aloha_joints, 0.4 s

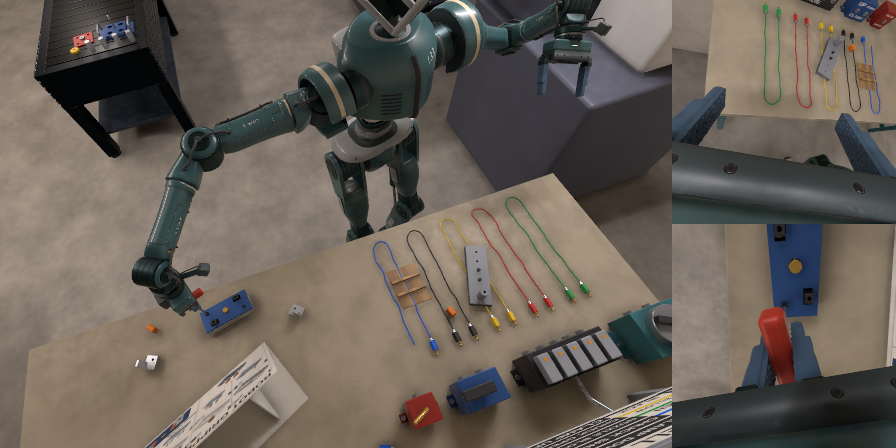R joints 65 99 -83 55 -76 77 -142, 219 -761 129, 1 0 -100, 99 11 1, 16. L joints -11 60 53 133 -80 91 10, 343 339 321, 58 -45 -68, -42 -88 23, 110. Torso joints 485. Base. Camera 700 -551 1025, -45 22 -87, 55 83 -7
[-0.199, 1.046, 0.921, 2.323, -1.393, 1.589, 0.181, 1.00, 1.138, 1.736, -1.452, 0.966, -1.325, 1.349, -2.478, 0.14, 0.485, 0.000, 0.000, 0.000]

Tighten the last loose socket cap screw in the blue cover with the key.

[-0.199, 1.047, 0.921, 2.324, -1.393, 1.588, 0.182, 1.00, 1.111, 1.734, -1.449, 0.967, -1.311, 1.331, -2.200, 0.00, 0.485, 0.000, 0.000, 0.000]
